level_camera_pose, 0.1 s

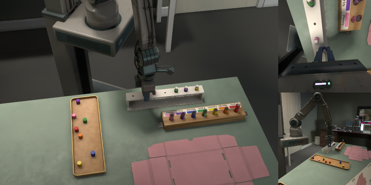R 32 1024 860, 0 100 0, 14 0 -99, 15. Base. Camera 1091, 0 76 65, 100 0 0
R508756465500600500514500401015 B500500500

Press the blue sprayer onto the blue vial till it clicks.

R508756465500600500514500401000
